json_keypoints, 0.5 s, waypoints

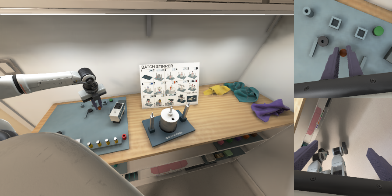R 360 -280 1129, 0 0 -100, -43 -90 0, 128. L 356 573 898, 7 25 -96, 96 -27 0, 19. Base. Head 33 40. Camera 141 46 1363, 64 42 -64, 54 -84 0
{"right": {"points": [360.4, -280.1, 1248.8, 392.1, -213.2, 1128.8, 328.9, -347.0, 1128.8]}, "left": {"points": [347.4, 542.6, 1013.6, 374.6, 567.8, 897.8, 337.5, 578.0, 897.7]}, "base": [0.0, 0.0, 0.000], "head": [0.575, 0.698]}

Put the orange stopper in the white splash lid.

{"right": {"points": [360.3, -280.3, 1248.8, 392.0, -213.4, 1128.9, 328.8, -347.2, 1128.8]}, "left": {"points": [382.6, 392.2, 1115.8, 406.3, 415.4, 1000.0, 388.6, 424.6, 1000.0]}}
